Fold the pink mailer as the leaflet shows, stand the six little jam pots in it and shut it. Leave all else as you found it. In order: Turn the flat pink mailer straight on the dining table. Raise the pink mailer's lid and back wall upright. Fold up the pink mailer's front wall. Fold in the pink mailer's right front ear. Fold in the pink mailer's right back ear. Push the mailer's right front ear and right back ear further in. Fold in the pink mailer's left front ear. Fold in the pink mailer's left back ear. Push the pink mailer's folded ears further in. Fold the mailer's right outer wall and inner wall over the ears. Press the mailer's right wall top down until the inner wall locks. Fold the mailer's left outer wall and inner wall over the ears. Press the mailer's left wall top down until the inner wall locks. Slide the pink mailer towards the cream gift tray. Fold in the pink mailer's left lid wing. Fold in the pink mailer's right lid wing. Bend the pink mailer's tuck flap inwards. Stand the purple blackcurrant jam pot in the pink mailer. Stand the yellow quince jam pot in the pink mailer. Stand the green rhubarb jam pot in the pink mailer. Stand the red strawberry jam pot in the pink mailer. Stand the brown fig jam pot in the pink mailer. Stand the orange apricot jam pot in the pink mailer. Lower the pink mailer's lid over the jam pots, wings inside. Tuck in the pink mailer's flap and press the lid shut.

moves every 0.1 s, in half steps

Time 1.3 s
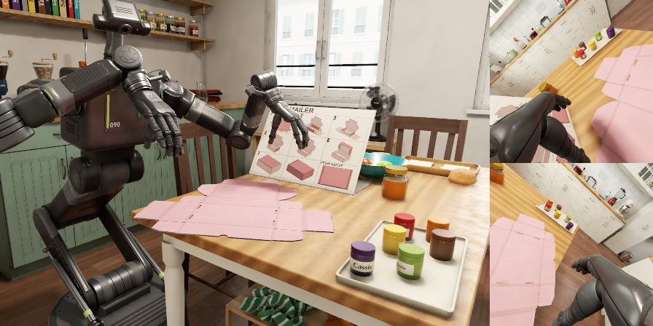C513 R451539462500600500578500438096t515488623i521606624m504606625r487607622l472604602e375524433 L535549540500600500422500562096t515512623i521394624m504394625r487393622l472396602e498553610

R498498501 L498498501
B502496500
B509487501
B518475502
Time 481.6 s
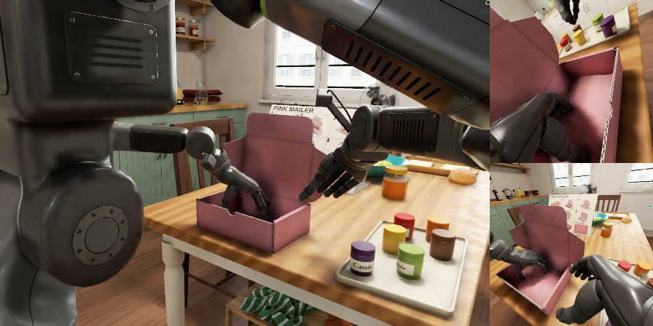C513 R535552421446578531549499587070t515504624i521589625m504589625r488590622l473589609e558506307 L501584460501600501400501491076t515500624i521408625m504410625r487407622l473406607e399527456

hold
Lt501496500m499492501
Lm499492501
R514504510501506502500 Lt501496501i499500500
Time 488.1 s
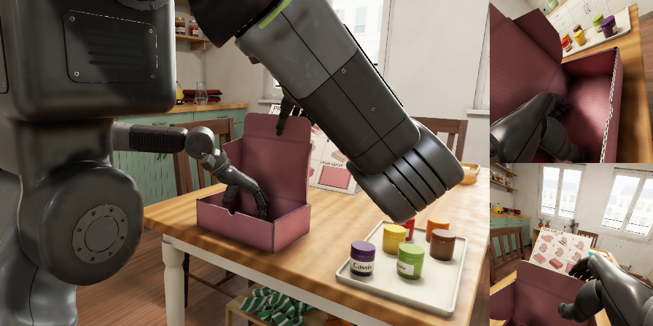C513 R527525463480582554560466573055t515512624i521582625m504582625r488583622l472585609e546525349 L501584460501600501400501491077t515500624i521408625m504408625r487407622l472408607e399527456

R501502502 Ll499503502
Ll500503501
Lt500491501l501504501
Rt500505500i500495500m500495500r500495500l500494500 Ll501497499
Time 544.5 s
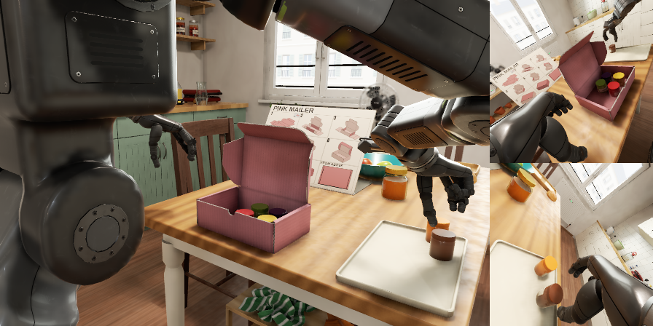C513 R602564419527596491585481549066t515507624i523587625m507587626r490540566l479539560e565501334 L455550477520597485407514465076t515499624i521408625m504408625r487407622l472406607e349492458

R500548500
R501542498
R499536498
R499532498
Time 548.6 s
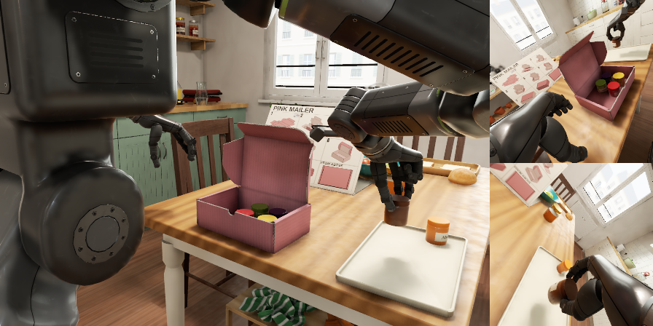C513 R574556418528596498571481568038t515519624i524571625m506572626r490543555l478542551e565499327 L455550477520597485407514465076t515499624i521408625m504408625r487407622l472406607e349492458

R383494493500472500500e497506497
R383494493500470500500e497508503
R383494495500470500500e495512509
R381496492499470502500e492520514
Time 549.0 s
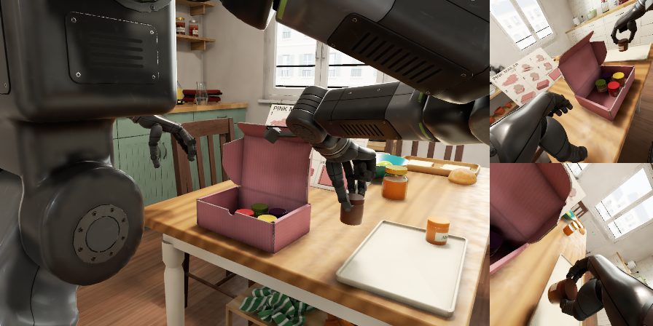C513 R551555417528596503556481581038t515519624i524571625m506572626r490543555l478542551e564501327 L455550477520597485407514465076t515499624i521408625m504408625r487407622l472406607e349492458

R385494495499472502500
R386496506499472502500
R389496522500474500500
R397498545500478500500e475536578
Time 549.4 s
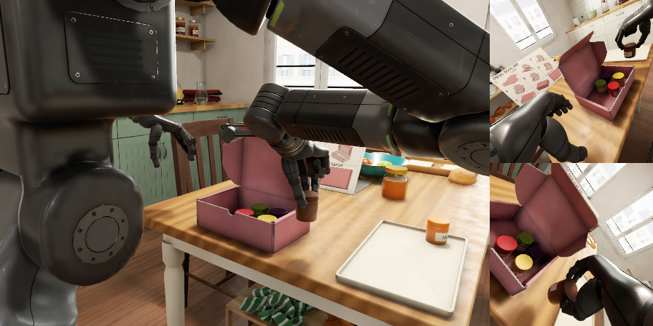C513 R529554420527596508540481589038t515519624i524571625m506572626r490543555l478542551e562507334 L455550477520597485407514465076t515499624i521408625m504408625r487407622l472406607e349492458

R406500564500482500500e468532595
R413500577499484502500e462528599
R415500577499484502500e457526598
R415500577500484500500e453522595
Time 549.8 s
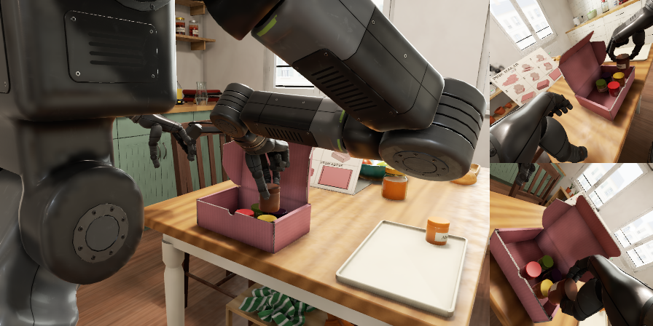C513 R512555434525596511530482594038t515519624i524571625m506572626r490543555l478542551e555513352 L455551477520597485407513465076t515499624i521408625m504408625r487407622l472406607e349492458

R415500575500484500500e448518591
R413498577500482500500e443512588
R418502574502484501500e444508577
R432516570502486501500
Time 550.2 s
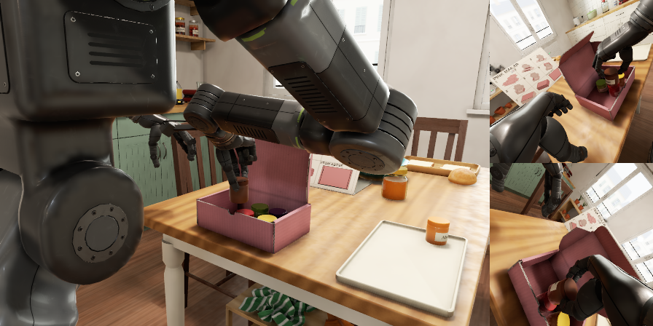C513 R496556450525596513520482596038t515519624i524571625m506572626r490543555l478542551e544516369 L455550477520597485407514465076t515499624i521408625m504408625r487407622l472406607e349492458

R455536562502490501500
R486554548
R512562537
R530556532
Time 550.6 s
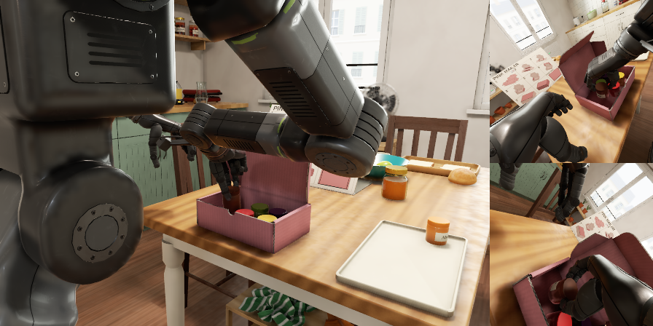C513 R493566459524596514517482597037t515519624i524571625m506572626r490543555l478542551e537519375 L455550477520597485407514465076t515499624i521408625m504408625r487407622l472406607e349492458

R536542533e499498504
R534530535
R526526531
R516526517
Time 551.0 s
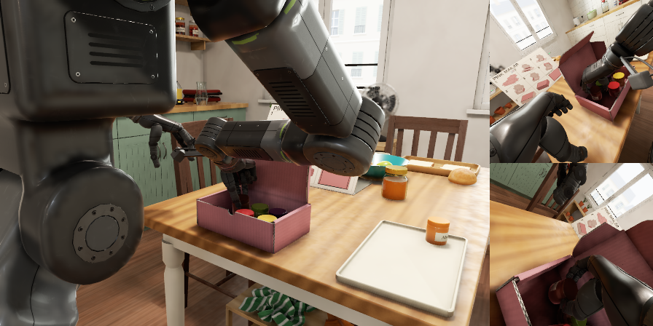C513 R499573466524596514517482597037t515519624i524571625m506572626r490543555l478542551e536519376 L455550477520597485407514465076t515499624i521408625m504408625r487407622l472406607e349492458

R509524505
R502516499
hold
R501504496
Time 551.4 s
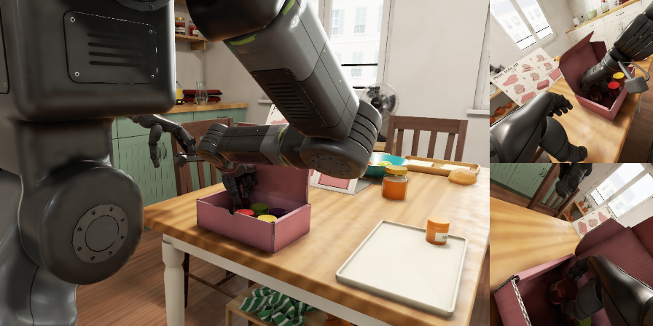C513 R499575466524596515517481597037t513520624i524571625m506573626r490543555l478542551e535520376 L455550477520597485407514465076t515499624i521408625m504408625r487407622l472406607e349492458

hold
hold
Rt501506499i499497499m500496499
Rt500499500i500499500m500499500
Ri500501500m500501500
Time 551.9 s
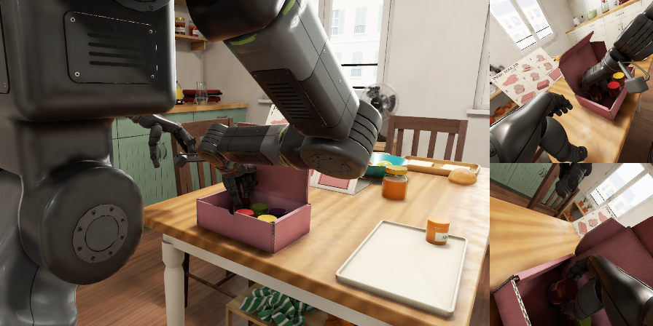C513 R499575467524596515517481597039t513519624i524572625m506573626r490543555l478542551e535520376 L455550477520597485407514465076t515499624i521408625m504408625r487407622l472406607e349492458

Rt500498500i500502500m500502500
Rt500498500i500502500m500502500
Rt500497500i500503500m500502500
Rt501493500i500507500m500507499r500498504l501498502
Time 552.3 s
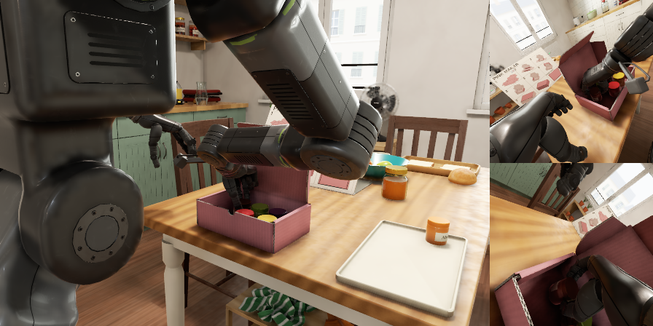C513 R499576466524596514517481597045t513516624i524576625m506577626r490543556l478542551e535520376 L455550477520597485407514465076t515499624i521408625m504408625r487407622l472406607e349492458

Rt502495500l500499503
Rm500504499r500498507l500498505
Ri500502500r500500504l500499504
R499488498r500500504
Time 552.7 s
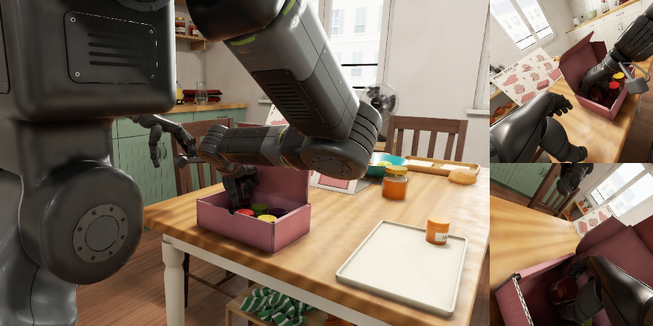C513 R499576466524596514517481597055t515512624i524581625m506582625r490541562l478540556e535520376 L455550477520597485407514465076t515499624i521408625m504408625r487407622l472406607e349492458

R497468495l500500502
R489450486r500500502
R479446471r500500502l500500502e515486500
R477450451499498504500l501500501
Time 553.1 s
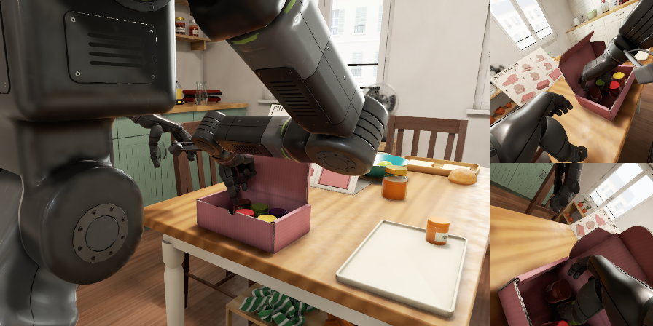C513 R496567463524596515517481597055t515512624i524582625m506582625r490541565l478540559e537518375 L455550477520597485407514465076t515499624i521408625m504408625r487407622l472406607e349492458

R488456434496498505500r500499501l501500501
R519466422495498511500
R551480417493498517500
R577488414492498521500e581472401
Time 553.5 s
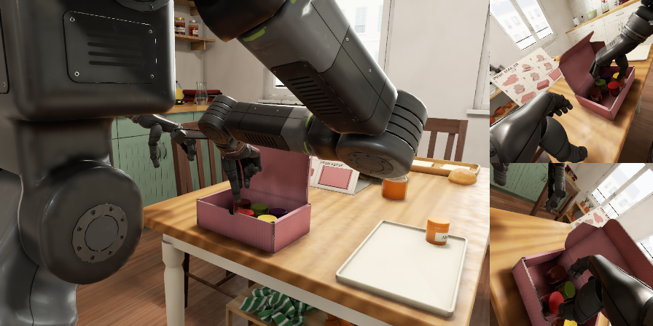C513 R501562448516598512517485598055t515512624i524582625m506582625r490540566l479540559e546517366 L455550477520597485407514465076t515499624i521408625m504408625r487407622l472406607e349492458

R587490415491496522500e582458391
R589490416491496522500e575450387
R587492415491496522500e564446381
R587492417491498522500e554440380
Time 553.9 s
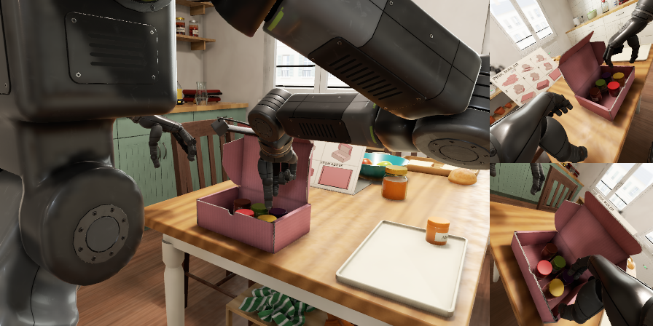C513 R517560432501600507515493599055t515512624i524582625m506582625r490540566l479540559e560508344 L455550477520597485407514465076t515499624i521408625m504408625r487407622l472406607e349492458

R589490418491498522500
R594490430492500521500
R601492448495506517500
R609494476497514512500
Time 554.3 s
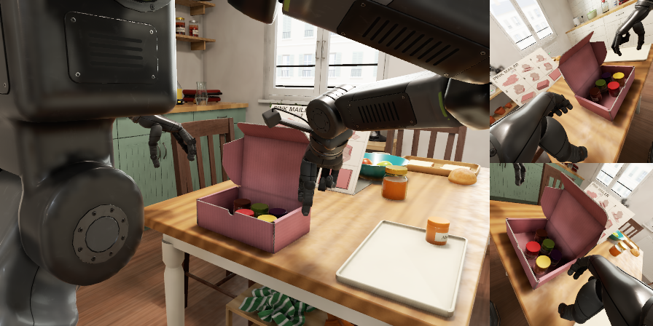C513 R535559419488599503518499598055t515512624i524582625m506582625r490540566l479540559e566496324 L455550477520597485407514465076t515499624i521408625m504408625r487407622l472406607e349492458

R616496503498522508500
R613496521499526502500
R614498529500530500500e506486514
R612496531500530500500e505492520
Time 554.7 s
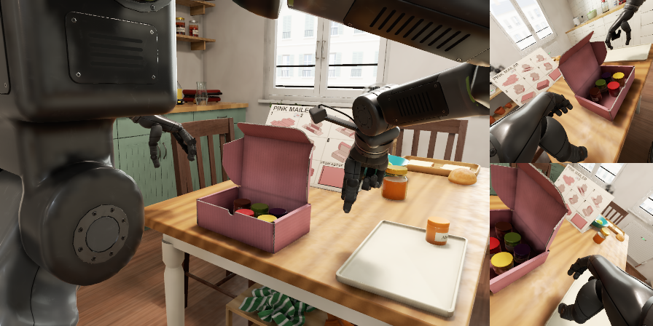C513 R557558423487599505535500594055t515512624i524582625m506582625r490540566l479540559e568492321 L455550477520597485407514465076t515499624i521408625m504408625r487407622l472406607e349492458

R614498529500530500500e504494522
R615496527501528498500
R615498527499528498500
R612496529501528498500
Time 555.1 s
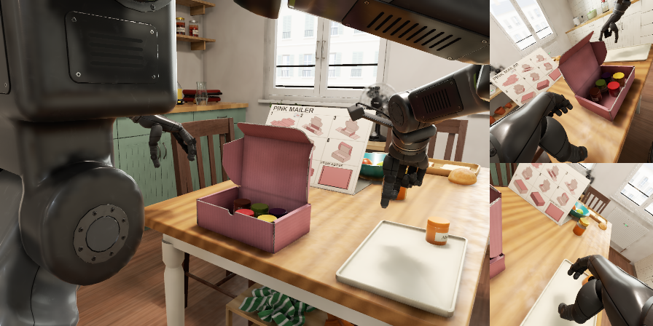C513 R579558429488599506552501586055t515512624i524582625m506582625r490540566l479540559e568491327 L455550477520597485407514465076t515499624i521408625m504408625r487407622l472406607e349492458

R612496529501530498500
R612494529501530498500
R611496528500528500500
R595496524501524498500
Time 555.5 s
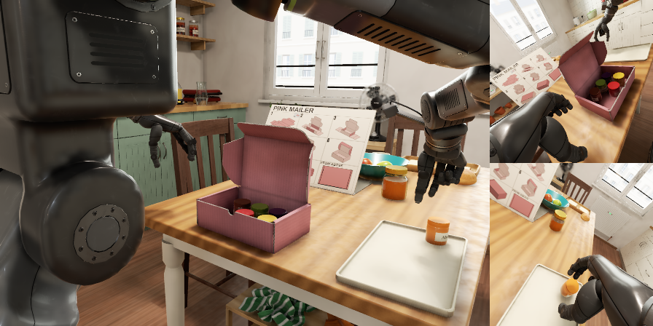C513 R601558434489599509567501574055t515512624i524582625m506582625r490540566l479540559e568492336 L455550477520597485407514465076t515499624i521408625m504408625r487407622l472406607e349492458

R576496518501520498500
R549496512501514498500
R524498505
hold
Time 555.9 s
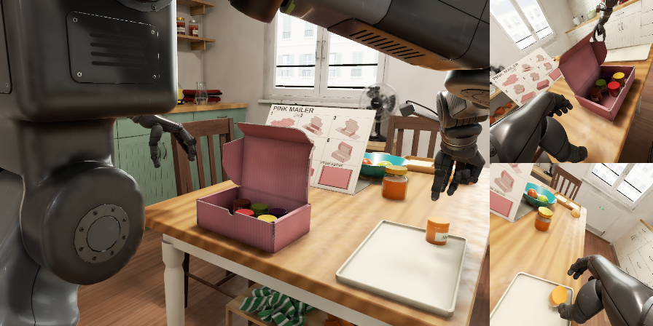C513 R609557437490599510573501569055t515512624i524582625m506582625r490540566l479540559e567493343 L455550477520597485407513465076t515499624i521408625m504408625r487407622l472406607e349492458

hold
hold
R501518498t500495500i499506500m500505500
R502536499e495510511
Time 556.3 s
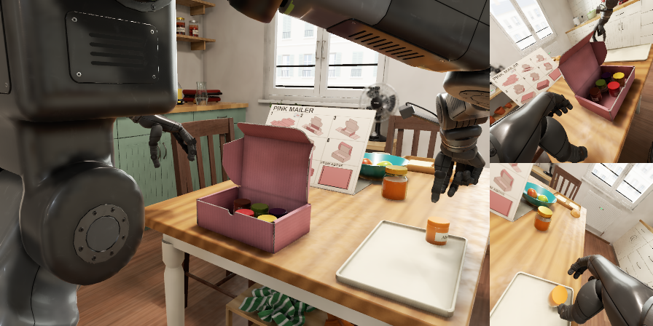C513 R609559436490599510573500569061t515509624i524585625m506585625r490540566l479540559e567493344 L455550477520597485407514465076t515499624i521408625m504408625r487407622l472406607e349492458

R502550501i500504500
R502550501
R500548500
R502542499
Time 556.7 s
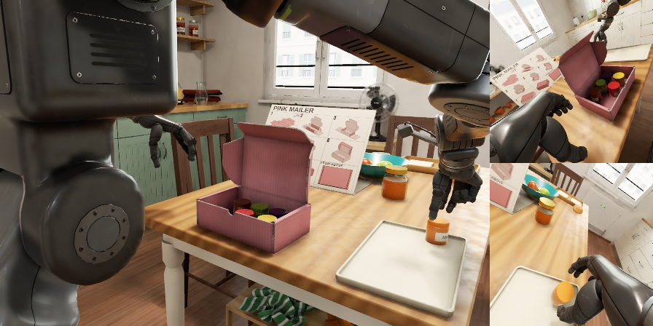C513 R610569437490599510573500569065t515507624i524587625m506587625r490540566l479540559e565497347 L455550477520597485407513465076t515499624i521408625m504408625r487407622l472406607e349492458

R501536498
R499532498
R498520499
hold
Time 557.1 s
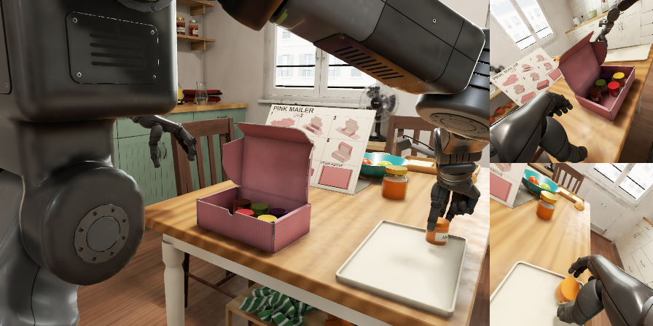C513 R610575437490599510573500569065t515507624i524587625m506587625r490540566l479540559e563500349 L455550477520597485407513465076t515499624i521408625m504408625r487407622l472406607e349492458

hold
hold
Rt500507500i500494500m500494500
Rt500513500i500488500m500489500
Rt500513500i500487500m500488500
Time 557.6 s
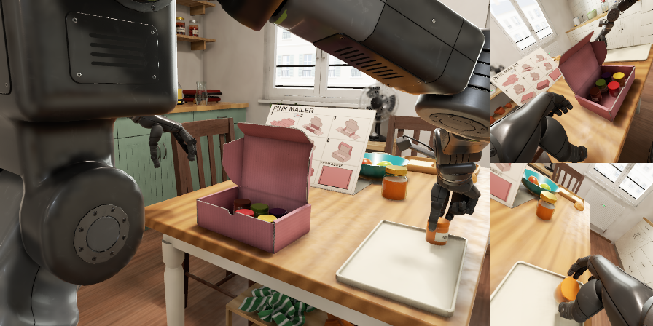C513 R610575437490599510573500569048t515516624i524578625m506579625r490540566l479540559e563500349 L455550477520597485407513465076t515499624i521408625m504408625r487407622l472406607e349492458

Rt500511500i500488500m500488500
Rt501500500i500499500m500499500
Rt501503499i499500499m500500499r500500499l500500499
Rt501509498i499498499m500498498r500500497l500500497
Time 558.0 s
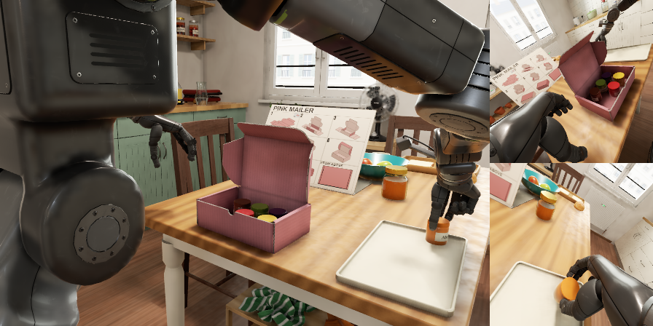C513 R610575437490599510573500569040t515520624i524574625m506575625r490540565l479540559e563500349 L455550477520597485407513465076t515499624i521408625m504408625r487407622l472406607e349492458

Rt500510498i499496499m500496498
Rt500511499i500493500m500493499r500500497l501500498
Ri500493499r500500497l501501498
Rl501501498
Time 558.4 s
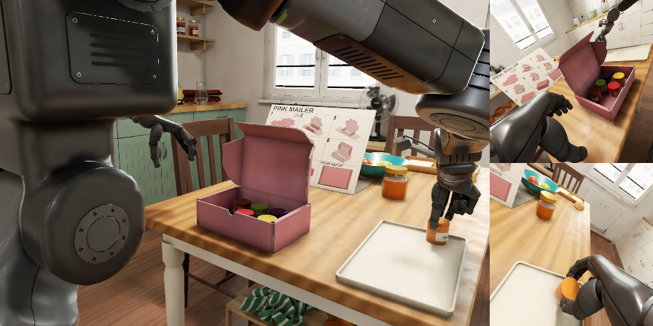C513 R610575437490599510573500569038t515520624i524573625m506574625r491540561l479540555e563500349 L455550477520597485407513465076t515499624i521408625m504408625r487407622l472406607e349492458

Rt501511498r500500497l500500498
R499486498t501512498l500500498
R499464498r500501497l500500498
R501440498
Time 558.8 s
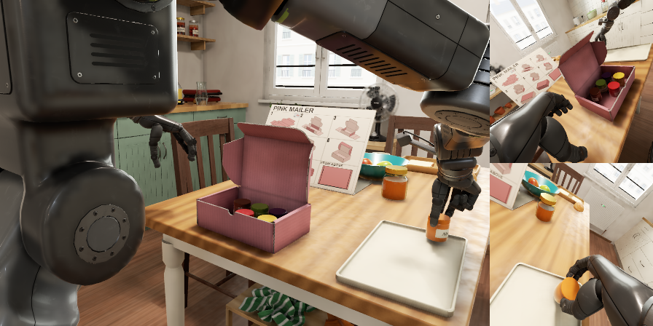C513 R610571437490599510573500569037t515521624i524572625m506574625r491541558l479540553e564499348 L455550477520597485407513465076t515499624i521408625m504408625r487407622l472406607e349492458

R501426498l500501498
R498426499t500513497i499495499m500492498r499501499e518462482
R498434499
R498454499
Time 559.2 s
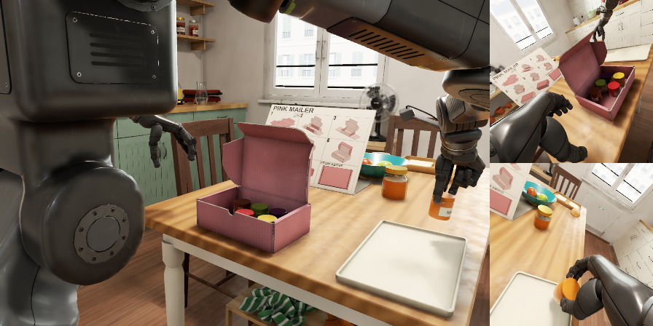C513 R610559437491599510573500569037t515521624i524572625m506574625r490542557l479541551e567493345 L455550477520597485407513465076t515499624i521408625m504408625r487407622l472406607e349492458

Rr500501499
R501492498
hold
hold
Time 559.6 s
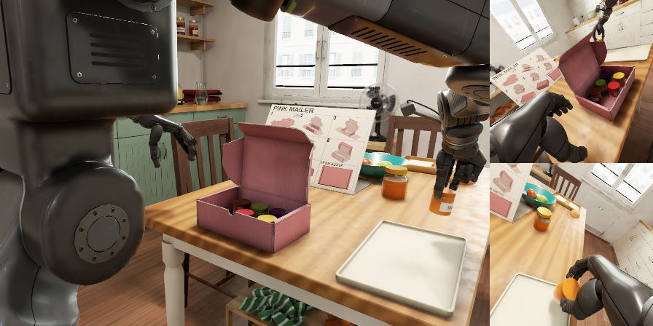C513 R610557437490599510573500569037t515521624i524572625m506574625r490542556l479541551e567492344 L455550477520597485407513465076t515499624i521408625m504408625r487407622l472406607e349492458

R473496492500494500500
R446494484500486500500
R416494475500478500500
R400494471500476500500
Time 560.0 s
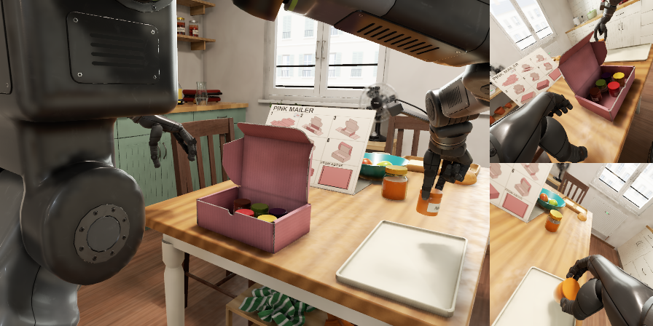C513 R599556434490599509566500575037t515521624i524571625m506574625r490542556l479541551e568491338 L455550477520597485407514465076t515499624i521408625m504408625r487407622l472406607e349492458

R388494469500472500500
R386494469499472502500
R386494471499472502500
R384494470499470502500e501490463
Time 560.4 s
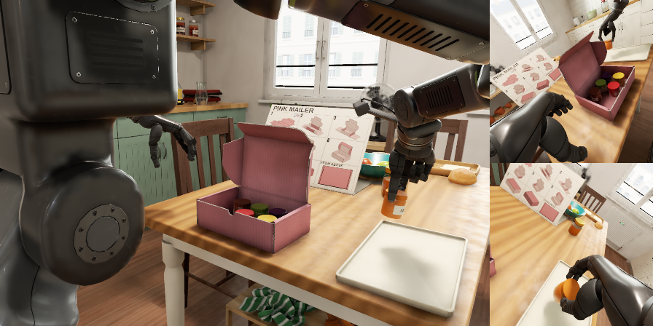C513 R577556428488599507551500586036t515521624i524571625m506574625r490542556l479541551e568491327 L455550477520597485407513465076t515499624i521408625m504408625r487407622l472406607e349492458

R386494469500470500500
R386494469499470502500
R386496469499472502500
R386494471499472502500
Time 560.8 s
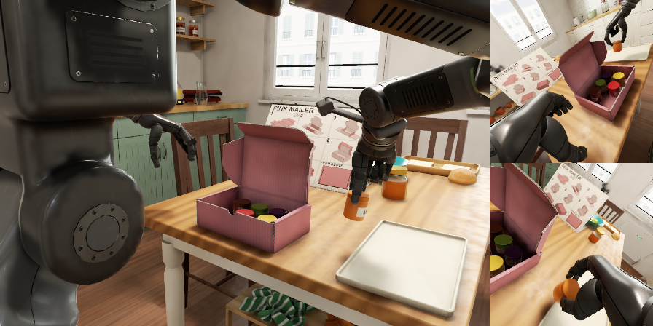C513 R555555422487599505533500594036t515521624i524571625m506574625r490542556l479541551e568490322 L455550477520597485407514465076t515499624i521408625m504408625r487407622l472406607e349492458

R386494471500472500500
R386496475499470502500
R388496492499472502500e500512523
R389498515499474502500e499520552
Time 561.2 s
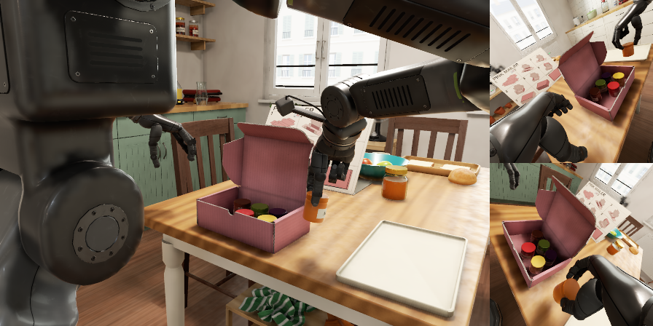C513 R533554419486599502515500599036t515521624i524571625m506574625r490542556l479541551e567492321 L455550477520597485407514465076t515499624i521408625m504408625r487407622l472406607e349492458

R397498545500478500500
R408498565500480500500
R413498577500482500500
R414500579499484502500
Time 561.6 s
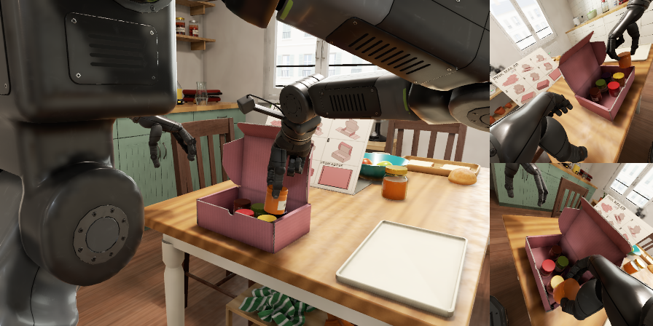C513 R515555432486599500502501600036t515521624i524571625m506574625r490542556l479541551e566498339 L455550477520597485407514465076t515499624i521408625m504408625r487407622l472406607e349492458

R412500579500484500500e468522609
R413500577500484500500e462516608
R413498577502482501500e457512604
R416504573502484501500e451514596
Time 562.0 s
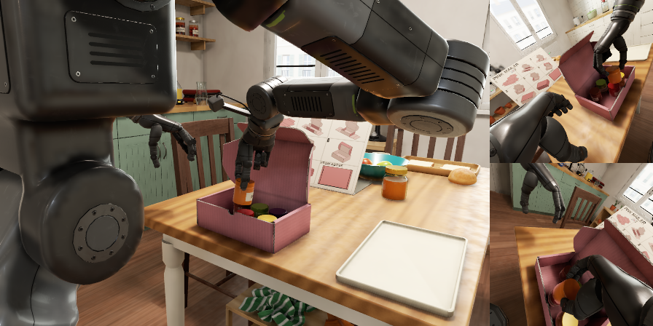C513 R498555447486599498490501600036t515521624i524571625m506574625r490542556l479541551e559502360 L455550477520597485407514465076t515499624i521408625m504408625r487407622l472406607e349492458

R431518565502486501500
R449540552500490500500
R476560531500494500500
R494568513
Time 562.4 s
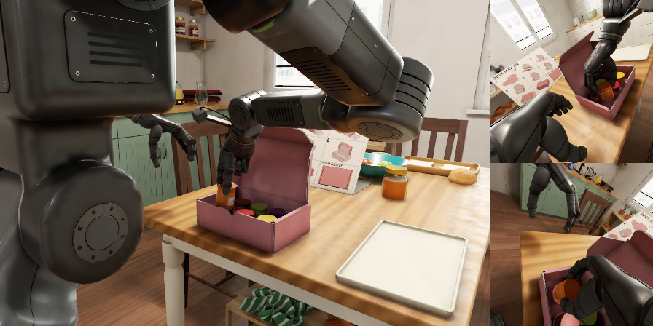C513 R489564456486599496484501599036t515521624i524571625m506574625r490542556l479541551e550506372 L455550477520597485407513465076t515499624i521408625m504408625r487407622l472406607e349492458

R504564501
R503552497
R501540496
R501530498
